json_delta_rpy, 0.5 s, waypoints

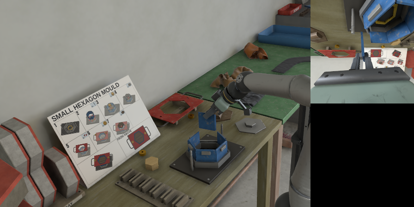R -111 -416 946, 15 -68 -72, 98 21 0, 14. Base. Camera 895 287 1660, -63 -62 -46, -65 75 -11

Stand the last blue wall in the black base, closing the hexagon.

{"arm": {"position": {"x": 5.7, "y": 5.8, "z": -21.7}, "rotation": {"roll": 0.0, "pitch": -0.1, "yaw": 16.9}, "grip": 0.00}, "base": {"forward": -0.6, "left": 0.2, "turn_left": 0.0}}
